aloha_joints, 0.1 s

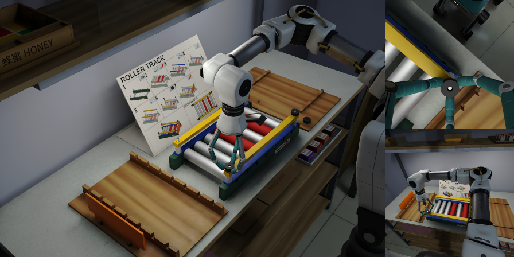R joints 111 7 -97 95 -76 84 166, 420 137 938, 0 0 -100, -18 98 0, 24, tips 0 -18 199, 16 10 199, -16 10 199. Torso joints 278. Base. Camera -110 939 1815, 51 -61 -61, -77 -64 -1
[1.930, 0.126, -1.697, 1.651, -1.324, 1.461, 2.890, 0.14, 0.000, -0.018, 0.199, 0.016, 0.010, 0.199, -0.016, 0.010, 0.199, 0.278, 0.000, 0.000, 0.000]

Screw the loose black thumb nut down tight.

[1.932, 0.127, -1.700, 1.651, -1.321, 1.458, 2.938, 0.05, 0.000, -0.011, 0.197, 0.006, 0.004, 0.196, -0.006, 0.001, 0.195, 0.278, 0.000, 0.000, 0.000]
